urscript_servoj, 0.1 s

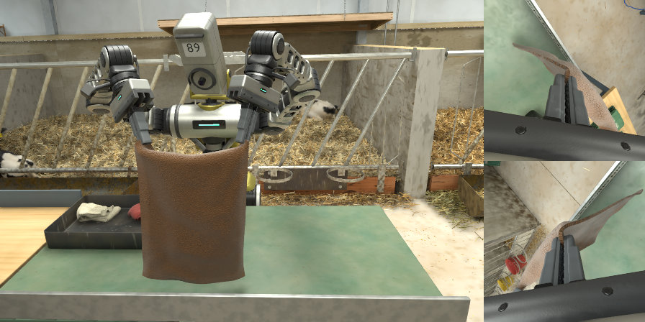R joints 116 15 -87 52 -76 77 -102, 621 -49 1206, 46 37 -81, -46 -67 -58, 3. L joints 123 22 -102 47 -64 86 -109, 612 166 1208, 37 -25 -89, 61 -66 44, 2. Torso joints 373. Base. Camera 1371 238 1406, -95 -9 -31, -9 100 -3
servoj([2.0261, 0.2677, -1.5130, 0.9067, -1.3311, 1.3416, -1.7811]) # right
rq_move(249) # right
servoj([2.1540, 0.3850, -1.7748, 0.8157, -1.1252, 1.4947, -1.9097]) # left
rq_move(249) # left
set_torso([0.373])
set_base([0.000, 0.000, 0.0000])

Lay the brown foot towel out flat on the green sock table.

servoj([2.0259, 0.2688, -1.5126, 0.9086, -1.3317, 1.3401, -1.7805]) # right
rq_move(250) # right
servoj([2.1541, 0.3863, -1.7742, 0.8176, -1.1257, 1.4934, -1.9093]) # left
rq_move(251) # left
set_base([0.000, 0.000, 0.0001])
